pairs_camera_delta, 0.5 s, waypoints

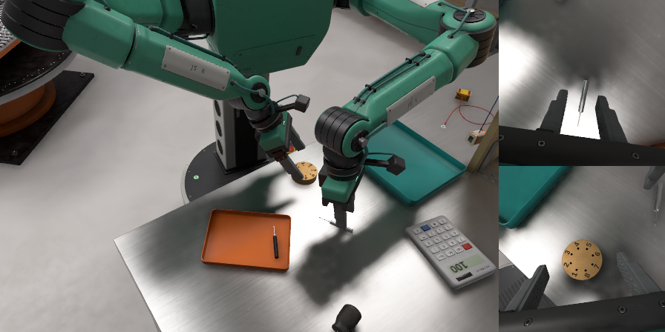R 111 -14 907, 55 64 53, -13 70 -70, 88. L 194 98 810, 18 75 63, -48 63 -61, 37. Camera 684, 0 -71 -71

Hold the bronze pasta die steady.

R: position x=+16 y=+25 z=+23 rotation rx=+0.0 ry=-0.1 rz=+0.1 | L: position x=-1 y=+24 z=+19
